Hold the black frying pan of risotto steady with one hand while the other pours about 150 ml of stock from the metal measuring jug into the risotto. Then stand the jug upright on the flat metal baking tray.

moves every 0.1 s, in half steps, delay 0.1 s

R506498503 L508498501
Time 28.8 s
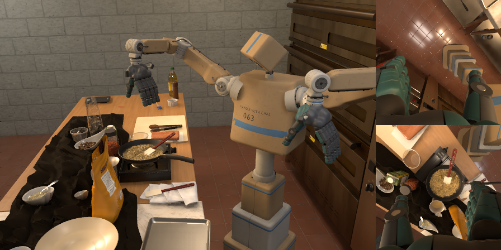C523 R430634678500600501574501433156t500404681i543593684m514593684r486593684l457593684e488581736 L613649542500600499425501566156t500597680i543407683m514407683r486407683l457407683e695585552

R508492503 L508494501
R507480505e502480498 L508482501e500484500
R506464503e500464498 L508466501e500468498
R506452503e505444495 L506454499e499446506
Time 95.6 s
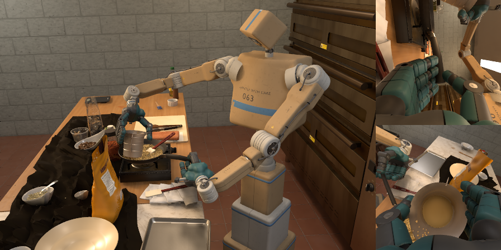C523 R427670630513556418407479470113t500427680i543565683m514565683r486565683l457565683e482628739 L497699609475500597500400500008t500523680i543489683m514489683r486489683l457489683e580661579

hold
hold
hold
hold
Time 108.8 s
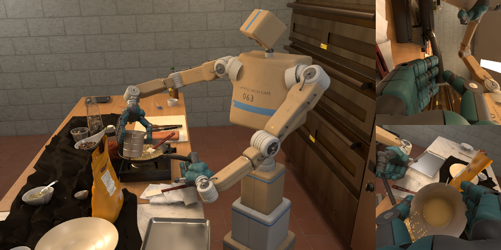C523 R427670630513556418407478470113t500427680i543565683m514565683r486565683l457565683e482628739 L497699609475500597500400500008t500523680i543489683m514489683r486489683l457489683e580661579

hold
hold
hold
hold
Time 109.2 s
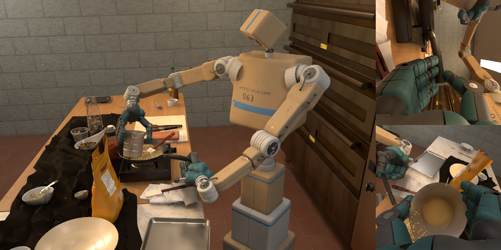C523 R427670630513556418407478470113t500427680i543565683m514565683r486565683l457565683e482628739 L497699609475500597500400500008t500523680i543489683m514489683r486489683l457489683e580661579

hold
hold
hold
hold
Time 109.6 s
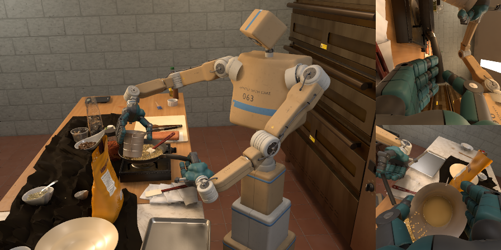C523 R427670630513556418407478470113t500427680i543565683m514565683r486565683l457565683e482628739 L497699609475500597500400500008t500523680i543489683m514489683r486489683l457489683e580661579

hold
hold
hold
hold
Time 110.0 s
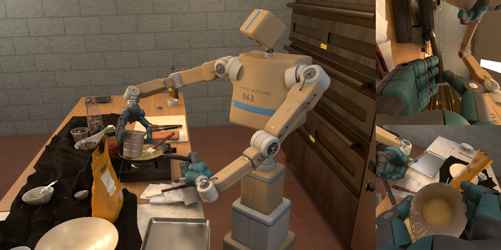C523 R427670630513556418407478470113t500427680i543565683m514565683r486565683l457565683e482628739 L497699609475500597500400500008t500523680i543489683m514489683r486489683l457489683e580661579

hold
hold
hold
hold
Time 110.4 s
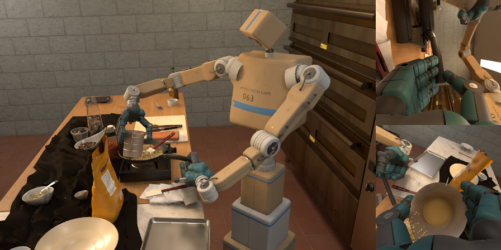C523 R427670630513556418407478470113t500427680i543565683m514565683r486565683l457565683e482628739 L497699609475500597500400500008t500523680i543489683m514489683r486489683l457489683e580661579

hold
hold
hold
hold
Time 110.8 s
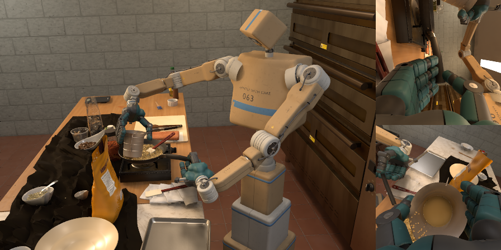C523 R427670630513556418407478470113t500427680i543565683m514565683r486565683l457565683e482628739 L497699609475500597500400500008t500523680i543489683m514489683r486489683l457489683e580661579

hold
hold
hold
hold
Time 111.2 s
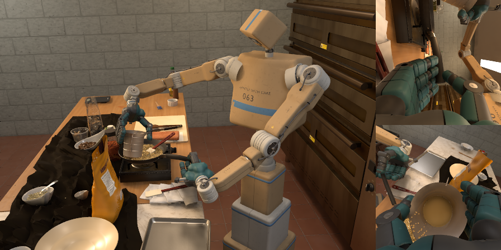C523 R427670630513556418407478470113t500427680i543565683m514565683r486565683l457565683e482628739 L497699609475500597500400500008t500523680i543489683m514489683r486489683l457489683e580661579

hold
hold
hold
hold
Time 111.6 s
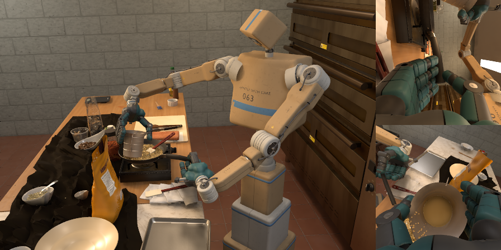C523 R427670630513556418407478470113t500427680i543565683m514565683r486565683l457565683e482628739 L497699609475500597500400500008t500523680i543489683m514489683r486489683l457489683e580661579

hold
hold
hold
hold
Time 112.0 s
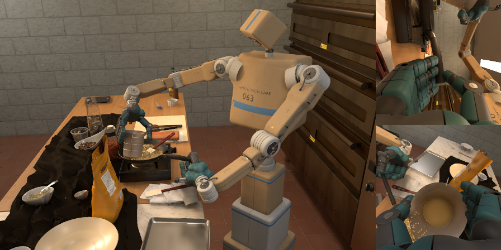C523 R427670630513556418407478470113t500427680i543565683m514565683r486565683l457565683e482628739 L497699609475500597500400500008t500523680i543489683m514489683r486489683l457489683e580661579

hold
hold
hold
hold
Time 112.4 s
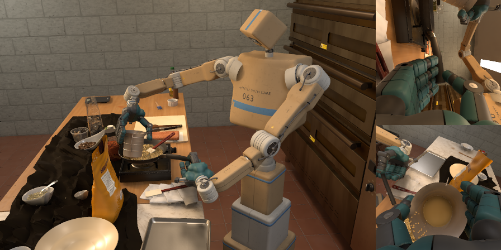C523 R427670630513556418407478470113t500427680i543565683m514565683r486565683l457565683e482628739 L497699609475500597500400500008t500523680i543489683m514489683r486489683l457489683e580661579

hold
hold
hold
hold
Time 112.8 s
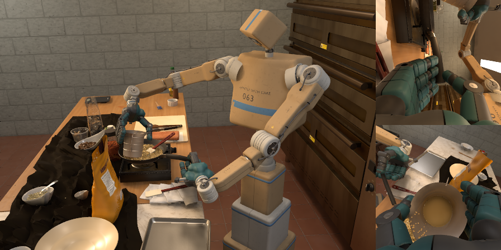C523 R427670630513556418407478470113t500427680i543565683m514565683r486565683l457565683e482628739 L497699609475500597500400500008t500523680i543489683m514489683r486489683l457489683e580661579

hold
hold
hold
hold
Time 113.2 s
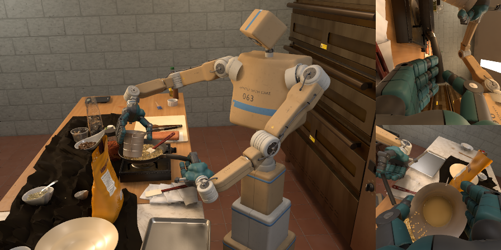C523 R427670630513556418407478470113t500427680i543565683m514565683r486565683l457565683e482628739 L497699609475500597500400500008t500523680i543489683m514489683r486489683l457489683e580661579

hold
hold
hold
hold
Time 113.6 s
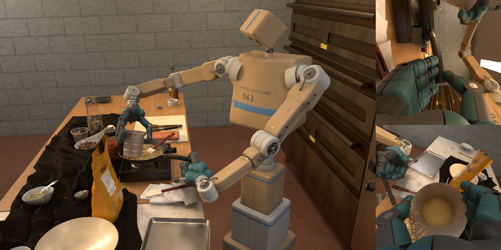C523 R427670630513556418407478470113t500427680i543565683m514565683r486565683l457565683e482628739 L497699609475500597500400500008t500523680i543489683m514489683r486489683l457489683e580661579

hold
hold
hold
hold
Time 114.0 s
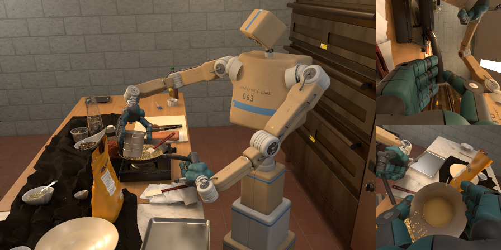C523 R427670630513556418407478470113t500427680i543565683m514565683r486565683l457565683e482628739 L497699609475500597500400500008t500523680i543489683m514489683r486489683l457489683e580661579

hold
hold
hold
hold
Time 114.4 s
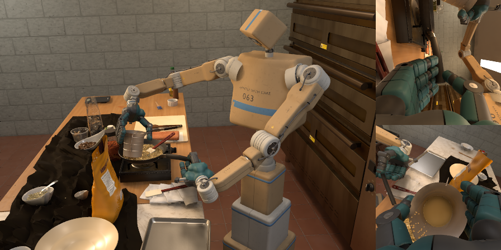C523 R427670630513556418407478470113t500427680i543565683m514565683r486565683l457565683e482628739 L497699609475500597500400500008t500523680i543489683m514489683r486489683l457489683e580661579

hold
hold
hold
hold
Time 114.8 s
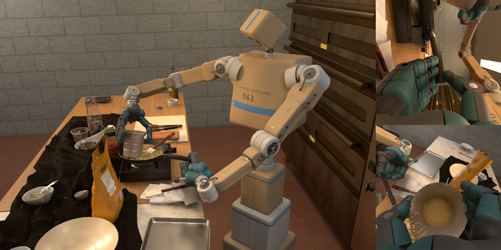C523 R427670630513556418407478470113t500427680i543565683m514565683r486565683l457565683e482628739 L497699609475500597500400500008t500523680i543489683m514489683r486489683l457489683e580661579

hold
hold
hold
hold
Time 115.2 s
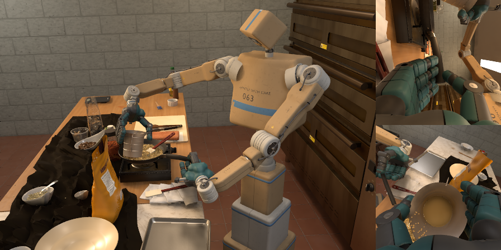C523 R427670630513556418407478470113t500427680i543565683m514565683r486565683l457565683e482628739 L497699609475500597500400500008t500523680i543489683m514489683r486489683l457489683e580661579

hold
hold
hold
hold
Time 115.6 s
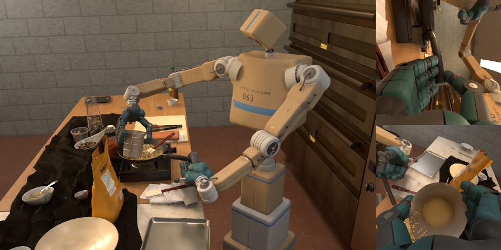C523 R427670630513556418407478470113t500427680i543565683m514565683r486565683l457565683e482628739 L497699609475500597500400500008t500523680i543489683m514489683r486489683l457489683e580661579

hold
hold
hold
hold
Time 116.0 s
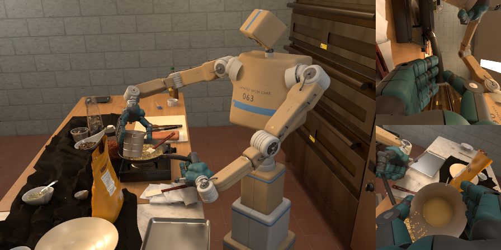C523 R427670630513556418407478470113t500427680i543565683m514565683r486565683l457565683e482628739 L497699609475500597500400500008t500523680i543489683m514489683r486489683l457489683e580661579

hold
hold
hold
hold
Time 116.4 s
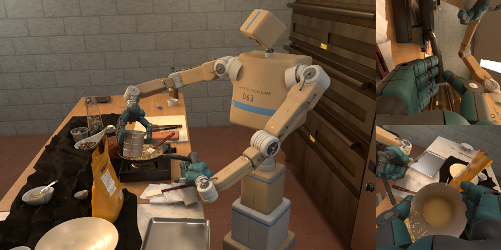C523 R427670630513556418407478470113t500427680i543565683m514565683r486565683l457565683e482628739 L497699609475500597500400500008t500523680i543489683m514489683r486489683l457489683e580661579

hold
hold
hold
hold
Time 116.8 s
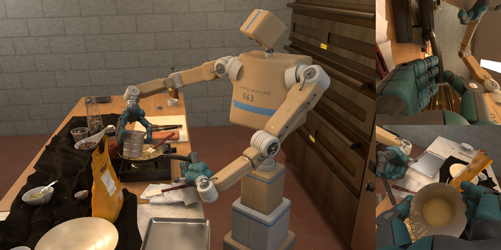C523 R427670630513556418407478470113t500427680i543565683m514565683r486565683l457565683e482628739 L497699609475500597500400500008t500523680i543489683m514489683r486489683l457489683e580661579

hold
hold
hold
hold
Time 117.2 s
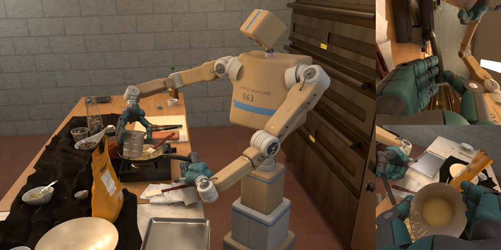C523 R427670630513556418407478470113t500427680i543565683m514565683r486565683l457565683e482628739 L497699609475500597500400500008t500523680i543489683m514489683r486489683l457489683e580661579

hold
hold
hold
hold
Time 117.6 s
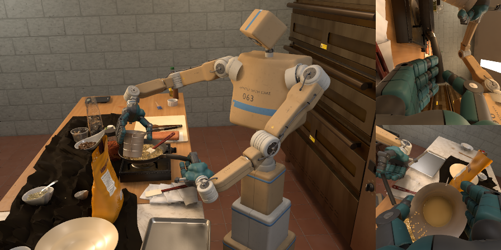C523 R427670630513556418407478470113t500427680i543565683m514565683r486565683l457565683e482628739 L497699609475500597500400500008t500523680i543489683m514489683r486489683l457489683e580661579

hold
hold
hold
hold
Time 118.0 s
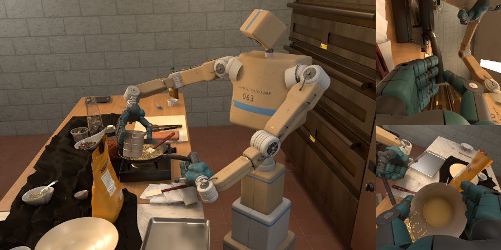C523 R427670630513556418407478470113t500427680i543565683m514565683r486565683l457565683e482628739 L497699609475500597500400500008t500523680i543489683m514489683r486489683l457489683e580661579

hold
hold
hold
hold
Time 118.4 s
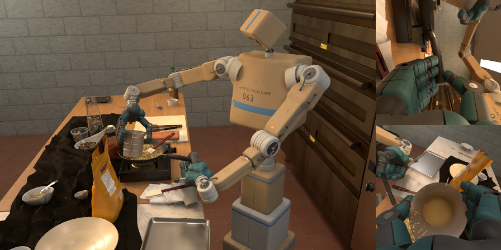C523 R427670630513556418407478470113t500427680i543565683m514565683r486565683l457565683e482628739 L497699609475500597500400500008t500523680i543489683m514489683r486489683l457489683e580661579

hold
hold
hold
hold
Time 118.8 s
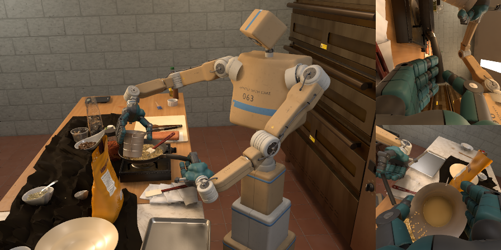C523 R427670630513556418407478470113t500427680i543565683m514565683r486565683l457565683e482628739 L497699609475500597500400500008t500523680i543489683m514489683r486489683l457489683e580661579

hold
hold
hold
hold
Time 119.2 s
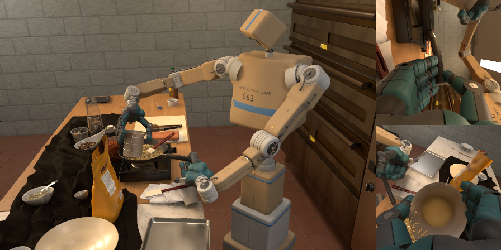C523 R427670630513556418407478470113t500427680i543565683m514565683r486565683l457565683e482628739 L497699609475500597500400500008t500523680i543489683m514489683r486489683l457489683e580661579

hold
hold
hold
hold
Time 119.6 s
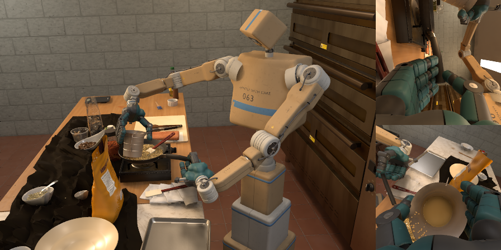C523 R427670630513556418407478470113t500427680i543565683m514565683r486565683l457565683e482628739 L497699609475500597500400500008t500523680i543489683m514489683r486489683l457489683e580661579

hold
hold
hold
hold
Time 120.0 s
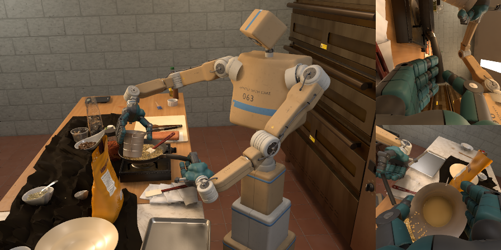C523 R427670630513556418407478470113t500427680i543565683m514565683r486565683l457565683e482628739 L497699609475500597500400500008t500523680i543489683m514489683r486489683l457489683e580661579

hold
hold
hold
hold
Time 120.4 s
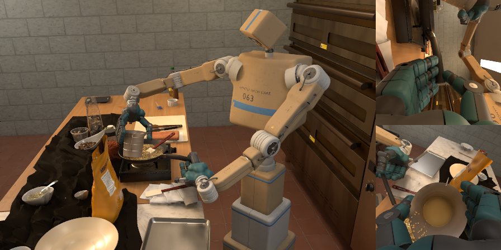C523 R427670630513556418407478470113t500427680i543565683m514565683r486565683l457565683e482628739 L497699609475500597500400500008t500523680i543489683m514489683r486489683l457489683e580661579

hold
hold
hold
hold
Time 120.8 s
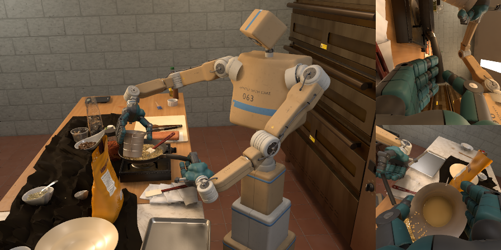C523 R427670630513556418407478470113t500427680i543565683m514565683r486565683l457565683e482628739 L497699609475500597500400500008t500523680i543489683m514489683r486489683l457489683e580661579

hold
hold
hold
hold
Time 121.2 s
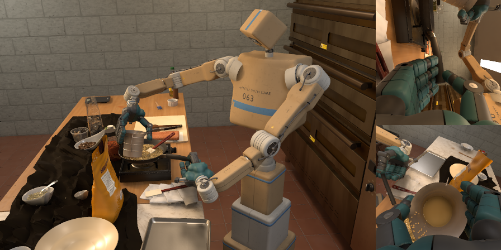C523 R427670630513556418407478470113t500427680i543565683m514565683r486565683l457565683e482628739 L497699609475500597500400500008t500523680i543489683m514489683r486489683l457489683e580661579

hold
hold
hold
hold
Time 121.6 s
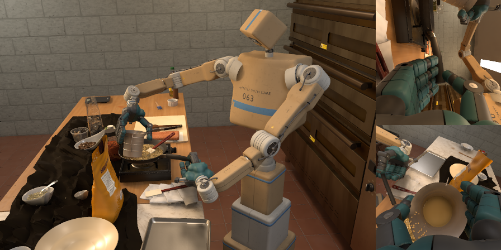C523 R427670630513556418407478470113t500427680i543565683m514565683r486565683l457565683e482628739 L497699609475500597500400500008t500523680i543489683m514489683r486489683l457489683e580661579

hold
R507488497504500499500 Lt500495498i500503499m500504498r500504498l500503499
R510482492507500497500 Lt500501500i500499500m500499500r500501500l500499500
R516478480509500497500 Lr500499500
